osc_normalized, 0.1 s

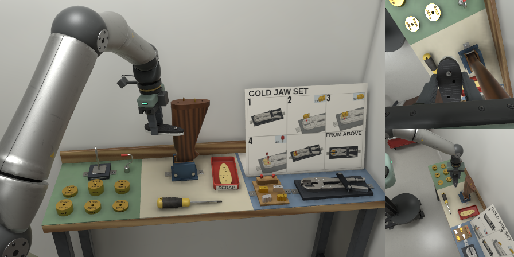R 572 -271 233, -3 -10 -99, 94 -33 0, 41. Camera -435 -286 821, 86 -8 -51, -10 -100 -1

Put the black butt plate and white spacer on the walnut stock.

[0.011, -0.016, 0.140, -0.002, -0.003, 0.062, 0.44]
